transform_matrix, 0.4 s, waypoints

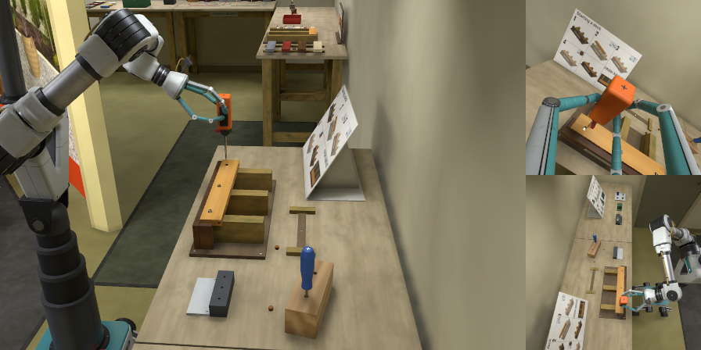R 507 231 288, 84 4 -54, 6 -100 2, 33, tips 0 -33 198, 9 16 195, -11 15 196. Base. Camera 699 -1232 815, -5 89 -45, 100 4 -2
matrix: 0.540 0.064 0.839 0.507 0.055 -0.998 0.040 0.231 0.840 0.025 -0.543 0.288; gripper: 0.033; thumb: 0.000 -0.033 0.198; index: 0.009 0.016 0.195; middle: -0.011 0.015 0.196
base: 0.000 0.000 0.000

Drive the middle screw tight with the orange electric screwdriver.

matrix: 0.543 0.007 0.840 0.504 0.024 -1.000 -0.007 0.189 0.840 0.023 -0.543 0.315; gripper: 0.019; thumb: 0.000 0.006 0.186; index: -0.009 -0.013 0.182; middle: 0.011 -0.011 0.183
